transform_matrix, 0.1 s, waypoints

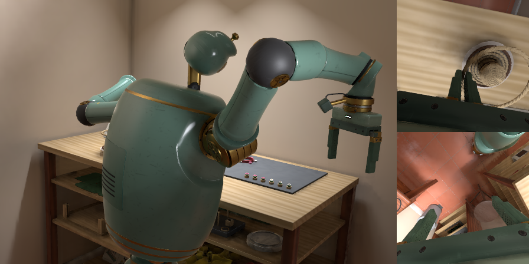R 324 -422 278, 0 0 -100, 0 100 0, 110. L 159 683 107, 0 -1 -100, -36 93 -1, 7. Base. Camera -490 -1164 565, 46 86 -22, 88 -47 5
right matrix: -1.000 0.002 0.000 0.324 0.002 1.000 0.002 -0.422 0.000 0.002 -1.000 0.278; gripper: 0.110
left matrix: -0.932 -0.361 -0.003 0.159 -0.361 0.932 -0.010 0.683 0.007 -0.008 -1.000 0.107; gripper: 0.007
base: 0.000 0.000 0.000

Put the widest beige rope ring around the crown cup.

right matrix: -1.000 0.001 0.000 0.324 0.001 1.000 0.000 -0.422 0.000 0.000 -1.000 0.278
left matrix: -0.933 -0.361 -0.003 0.157 -0.361 0.933 -0.001 0.686 0.003 0.000 -1.000 0.102; gripper: 0.000
base: 0.000 0.000 0.001
